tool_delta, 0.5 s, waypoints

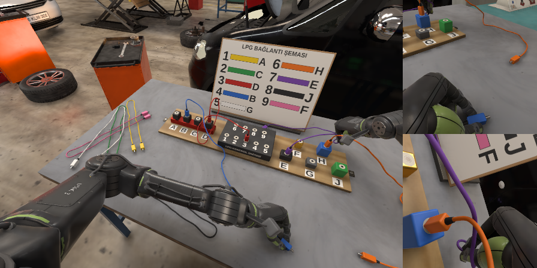R 525 510 465, 33 94 8, -21 -1 98, 0, tips 15 44 125, 17 53 126, 6 45 63, -10 43 56, -22 42 51. L 216 541 139, 42 77 -48, -74 -1 -67, 2, tips 16 -34 125, 16 -56 125, 6 -45 62, -10 -42 56, -22 -42 51. Base. Head 12 45. Camera 1377, 0 71 70, 100 0 0

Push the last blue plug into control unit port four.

R500500500t504534484i506466481m500500500r500500500l501499501 L539488439499477503498t500480493i503517493m500500500r499499499l501501500 B500500500 E500500
